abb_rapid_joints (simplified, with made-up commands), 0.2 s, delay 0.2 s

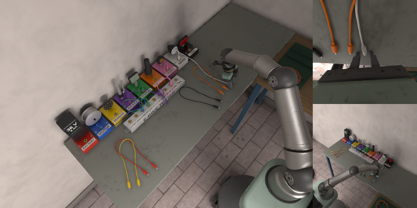R joints 37 55 15 70 -25 73 -28, 537 -332 16, -31 -6 -95, 21 -98 0, 28. Torso joints 511. Camera 277 479 1117, 39 -32 -86, -72 -69 -7
MoveAbsJ [37.4,55.5,14.7,69.9,-24.9,72.6,-28.2], v10, fine, tool0;
g_MoveTo 27.9;
Set_torso [511.5];

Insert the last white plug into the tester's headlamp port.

MoveAbsJ [28.9,68.1,9.7,48.1,-28.7,95.3,-29.3], v500, fine, tool0;
